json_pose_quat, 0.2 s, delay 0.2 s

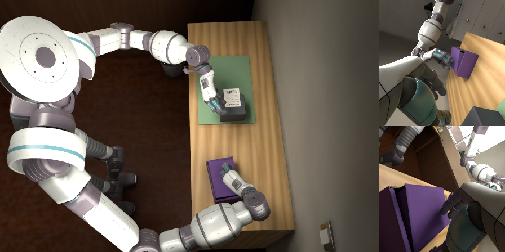R 700 -162 890, 20 43 -88, -70 69 18, 78, tips 21 8 153, 30 107 155, 6 107 155. L 657 155 964, 61 -28 -74, 12 96 -27, 33, tips 21 -31 153, 30 -85 155, 6 -85 154. Base. Camera 537 -596 2393, -2 42 -91, 100 -2 -3
{"right": {"position": [0.700, -0.162, 0.890], "rotation": [0.178, -0.355, 0.903, 0.168], "gripper": 0.078, "thumb": [0.021, 0.008, 0.153], "index": [0.030, 0.107, 0.155], "middle": [0.006, 0.107, 0.155]}, "left": {"position": [0.657, 0.155, 0.964], "rotation": [0.328, 0.011, 0.933, -0.146], "gripper": 0.033, "thumb": [0.021, -0.031, 0.153], "index": [0.030, -0.085, 0.155], "middle": [0.006, -0.085, 0.154]}, "base": [0.000, 0.000, 0.000]}

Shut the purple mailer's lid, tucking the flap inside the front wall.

{"right": {"position": [0.701, -0.162, 0.889], "rotation": [0.179, -0.355, 0.903, 0.166], "thumb": [0.021, 0.009, 0.153], "index": [0.030, 0.106, 0.155]}, "left": {"position": [0.691, 0.250, 0.957], "rotation": [0.228, -0.024, 0.960, -0.160], "gripper": 0.035, "index": [0.030, -0.086, 0.155], "middle": [0.006, -0.086, 0.154]}}
